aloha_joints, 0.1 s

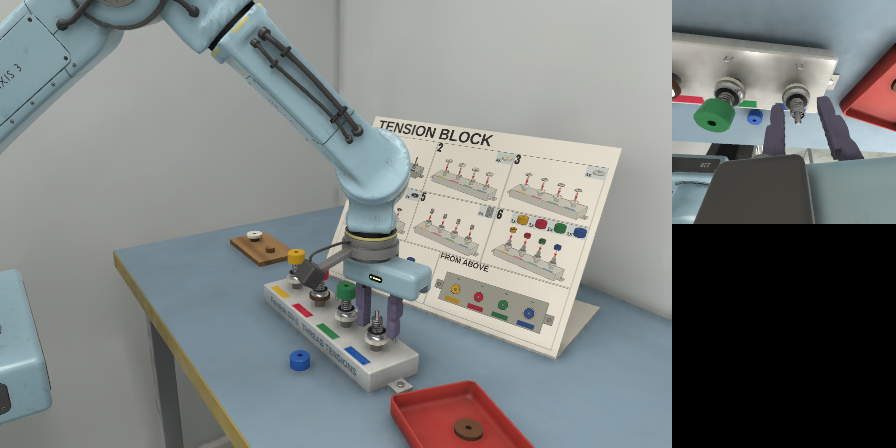R joints 35 45 6 91 -20 52 -59, 541 -294 72, -1 0 -100, 31 -95 -1, 33. Torso joints 518. Camera 161 -805 427, 51 79 -34, 84 -54 0
[0.613, 0.783, 0.100, 1.592, -0.344, 0.914, -1.023, 0.46, 0.518]

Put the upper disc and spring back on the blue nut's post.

[0.640, 0.741, 0.103, 1.656, -0.338, 0.888, -1.035, 0.46, 0.518]
